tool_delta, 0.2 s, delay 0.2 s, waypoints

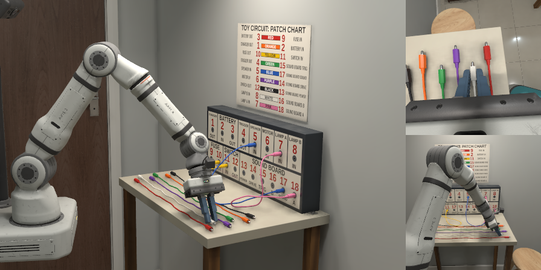R 28 576 1591, 22 87 -44, -89 -1 -46, 11. Base. Camera 592, 0 20 98, 100 -1 0

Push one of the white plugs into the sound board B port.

R504499494500500500489 B500500500
